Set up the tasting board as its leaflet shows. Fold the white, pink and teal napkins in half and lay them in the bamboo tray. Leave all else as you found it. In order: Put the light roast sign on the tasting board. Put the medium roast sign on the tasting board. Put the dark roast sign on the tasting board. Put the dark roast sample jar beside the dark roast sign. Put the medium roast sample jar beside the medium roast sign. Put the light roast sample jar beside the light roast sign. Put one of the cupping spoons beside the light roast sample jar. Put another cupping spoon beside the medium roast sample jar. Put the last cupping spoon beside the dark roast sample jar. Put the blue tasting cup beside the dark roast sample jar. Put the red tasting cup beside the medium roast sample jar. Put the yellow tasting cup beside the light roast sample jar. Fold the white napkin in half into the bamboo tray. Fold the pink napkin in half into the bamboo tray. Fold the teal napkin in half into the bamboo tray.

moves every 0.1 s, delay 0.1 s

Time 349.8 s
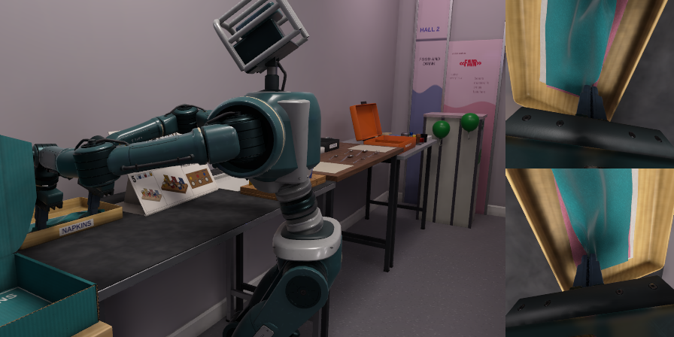C511 R376600579478596515420473554002e446530616 L353600540478596515580526446002e417542478

hold
L501500500
hold
hold
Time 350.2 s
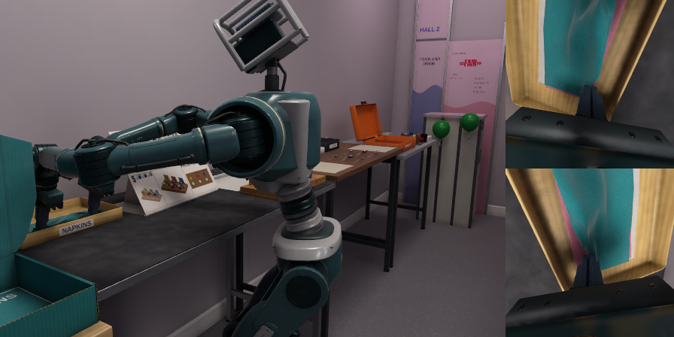C511 R376601579478597514420474554002e446530616 L353601539479597515580526446002e417542478

hold
L499500499
R500500499501500500500 L499500499500500501500
R500500499501500501500 L500499499501500502500
R500500500502500502500 L501500499502500502500
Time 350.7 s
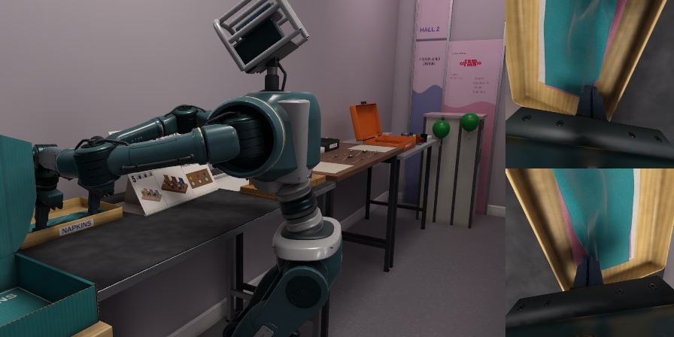C511 R376601578478596515420474554002e446530616 L353601539478596515580527446002e417542477

R500500501502500503500 L501500500502500503500
R500500499502500504500 L501500500502500503500
R500500500503500505500 L502499499503500504500
R501500500503500505500e500492500 L501499499503500505500
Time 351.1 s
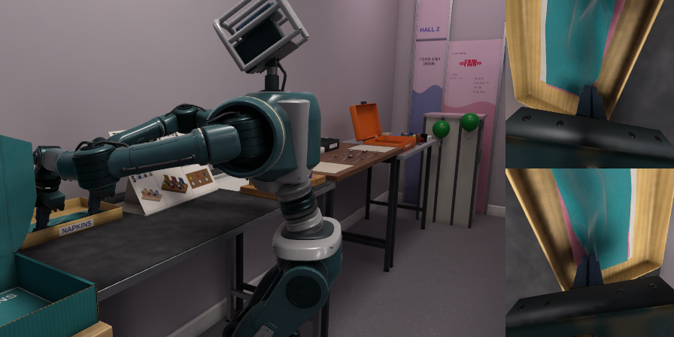C511 R376601578473595518421467553002e446529616 L354601539473595518579532447002e418543474

R501499500503500504500 L501500499503500504500
R500499500502500504500 L502500500503500504500
R500500500502500503500 L501500499502500503500
R500500500502500502500 L501500499502500502500
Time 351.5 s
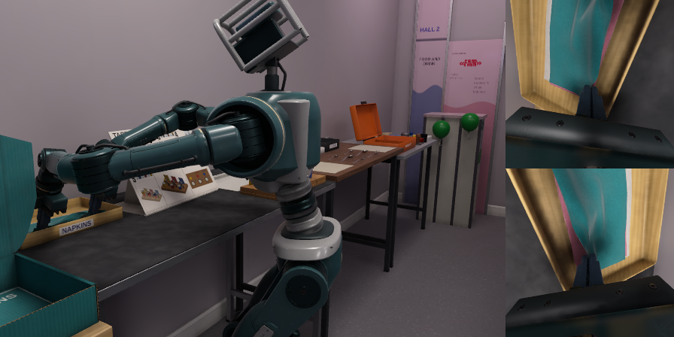C511 R376600578467592522424460551002e446527616 L354600539467592522576540449002e419544469

R500500499501500502500
L500500500501500501500
R500500501 L500500500500500501500
hold
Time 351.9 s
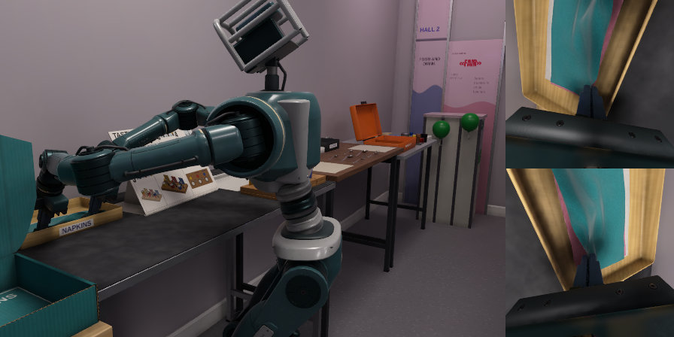C511 R376600578465591523425458551002e446526616 L354600538465591524575542450002e420544467

hold
hold
R500500500501500500520 L500500500500500500520
hold
R500500500500500500500
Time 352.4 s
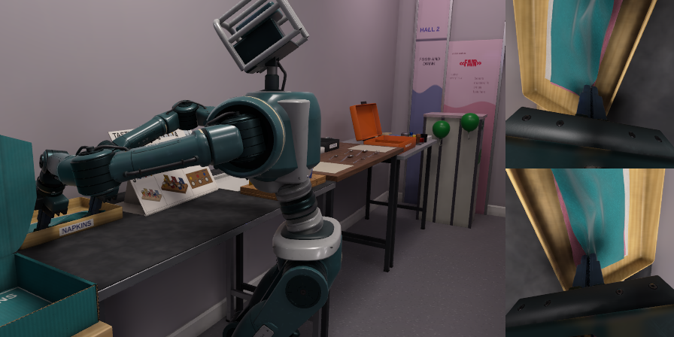C511 R376600578465591524425458550008e446526616 L354600538465591524575542450006e420544467

hold
hold
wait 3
R501499499 L501498500
R501497499 L501496500
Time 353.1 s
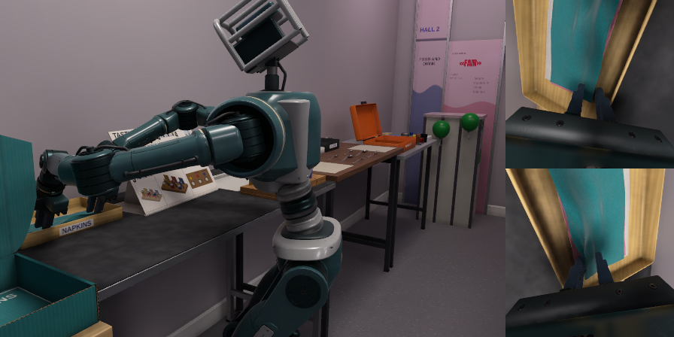C511 R376600578465591524425458550022e446526616 L354600538465591524575542450022e420544467

R502494499 L502493499
R503491498 L503491498
R504488498 L504488497
R505485498500500500504 L505486497500500500504
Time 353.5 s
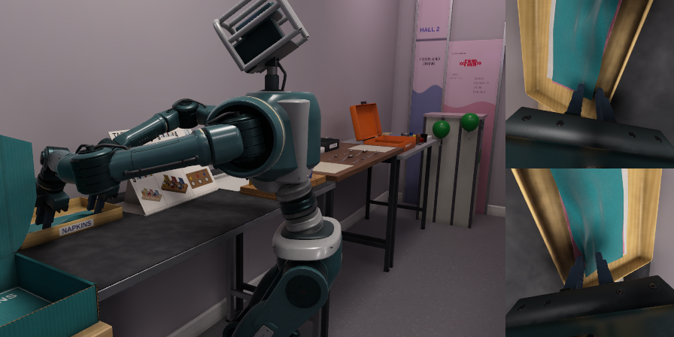C511 R377598578465591524425458550022e446525616 L355598538465591524575542450022e420543466

R506485499499500499500 L505485499499500499500
R505485501498500497510 L505485502498500497508e497487503
R505485503497500495500 L504485504497501496500e496487507
R506485504497500495508 L504486505496501495508
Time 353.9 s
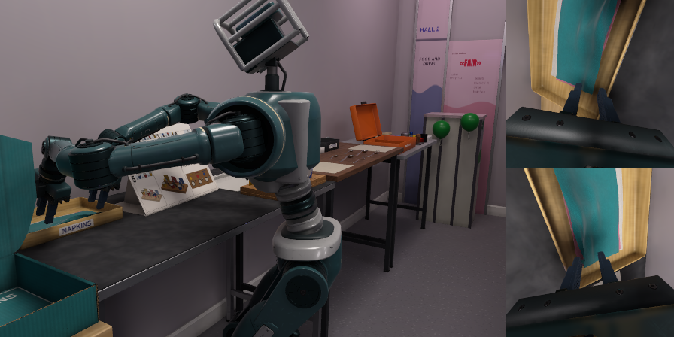C511 R379591577466592522424460551034e447521618 L357591537467592522576540449033e420539465

R506485505497501494500 L504485506496500494500
R505486506496501494507 L504485507496500494507
R505486506496500494500 L504486507496500494500
R505486505496500495505 L504486507496500494505
